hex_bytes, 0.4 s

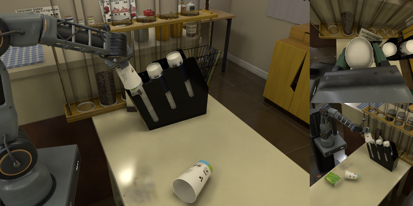R -149 360 874, -11 57 81, 84 -38 38, 57. Base. Camera 1567, -2 54 84, 100 3 0

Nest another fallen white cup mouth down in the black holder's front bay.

8448918FE831896862682800800800
